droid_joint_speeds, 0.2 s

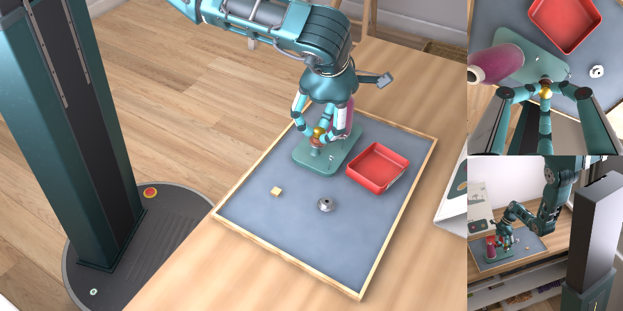R joints 10 12 73 40 -81 93, 460 6 849, 0 0 -100, -31 -95 0, 18, tips 0 -17 152, 15 9 152, -15 9 152. Torso joints 831. Base. Camera 473 -587 1368, -21 67 -72, 96 29 -1

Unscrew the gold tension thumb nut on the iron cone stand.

[-0.05, 0.49, -0.75, -0.21, -1.01, -1.64, 0.98, 0.000, 0.000, 0.000, 0.000, 0.000, 0.000, -0.005, 0.002, 0.001, 0.000, 0.000, 0.000, 0.00]
